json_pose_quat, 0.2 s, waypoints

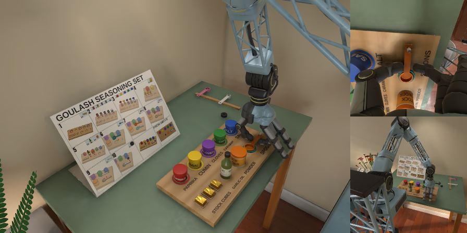R 498 -199 33, -7 -1 -100, -99 -10 7, 20, tips 0 -23 158, 30 122 159, 0 20 160, -30 122 160. Camera 166 518 686, 60 -55 -58, -70 -72 -5
{"arm": {"position": [0.498, -0.199, 0.033], "rotation": [0.026, 0.740, -0.672, -0.023], "gripper": 0.020, "thumb": [0.000, -0.023, 0.158], "index": [0.030, 0.122, 0.159], "middle": [0.000, 0.020, 0.160], "ring": [-0.030, 0.122, 0.160]}}

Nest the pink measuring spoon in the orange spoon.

{"arm": {"position": [0.499, -0.204, 0.052], "rotation": [0.027, 0.774, -0.632, -0.021], "gripper": 0.021, "thumb": [0.000, -0.024, 0.158], "index": [0.030, 0.124, 0.158], "ring": [-0.030, 0.125, 0.157]}}
